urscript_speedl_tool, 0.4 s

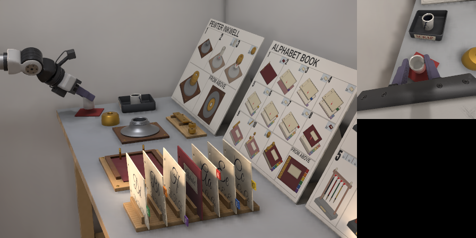R -309 498 1832, 62 62 48, 61 1 -80, 35. Base. Camera 556, -1 30 95, 100 3 0

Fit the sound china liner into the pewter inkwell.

speedl(in_tool([0.084, 0.120, -0.064, -0.10, 0.00, 0.08]), a=5)
rq_move(185)
set_base([0.000, 0.000, 0.000])
